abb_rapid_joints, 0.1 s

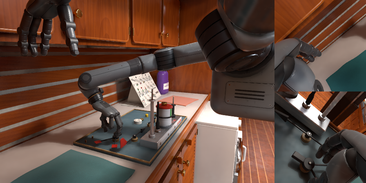R joints 81 10 -82 44 114 -103 -133, 545 -1 62, 0 -1 -100, -100 -5 0, 42, tips 17 18 123, 26 76 124, 6 76 125, -13 40 67. L joints 61 138 -39 141 114 -54 35, 429 336 397, 0 0 -100, -100 0 0, 96, tips 17 13 122, 29 -106 123, 6 -107 125, -18 -107 121. Torso joints 761. Base. Camera 48 630 390, 49 -85 -20, -87 -50 -1
T_ROB_R: MoveAbsJ [80.6,10.3,-81.6,44.4,113.9,-102.9,-133.5], vmax, fine, tool0;
T_ROB_R: g_MoveTo 41.6;
T_ROB_R: Set_thumb [16.8,18.0,123.4];
T_ROB_R: Set_index [26.2,76.0,124.5];
T_ROB_R: Set_middle [5.6,76.1,124.6];
T_ROB_R: Set_ring [-13.1,40.3,66.7];
T_ROB_L: MoveAbsJ [61.0,138.4,-38.7,140.9,114.4,-53.8,34.7], vmax, fine, tool0;
T_ROB_L: g_MoveTo 96.0;
T_ROB_L: Set_thumb [16.9,12.6,122.0];
T_ROB_L: Set_index [29.1,-106.0,123.5];
T_ROB_L: Set_middle [5.6,-106.9,124.6];
T_ROB_L: Set_ring [-18.0,-107.0,121.0];
Set_torso [761.4];
Set_base [0.0,0.0,0.0];

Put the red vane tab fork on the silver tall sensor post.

T_ROB_R: MoveAbsJ [78.9,14.5,-84.0,51.0,115.2,-99.7,-132.7], vmax, fine, tool0;
T_ROB_R: g_MoveTo 33.6;
T_ROB_R: Set_thumb [16.8,23.0,123.4];
T_ROB_R: Set_index [26.2,72.0,124.5];
T_ROB_R: Set_middle [5.6,71.1,124.6];
T_ROB_R: Set_ring [-13.1,40.3,66.8];
T_ROB_L: MoveAbsJ [61.0,138.3,-38.7,140.7,114.4,-53.8,34.6], vmax, fine, tool0;
